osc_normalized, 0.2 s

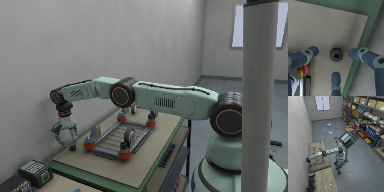R 707 -2 70, 2 0 -100, 93 -36 2, 56, tips 0 -42 147, 28 16 147, -28 16 147. Base. Camera 7 624 607, 38 -86 -34, -92 -39 -4

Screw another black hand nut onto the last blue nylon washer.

[0.000, 0.000, 0.000, -0.001, 0.004, 0.007, 0.36, 0.000, 0.043, 0.000, -0.015, -0.005, 0.000, 0.014, -0.005, 0.000, 0.000, 0.000, 0.000]
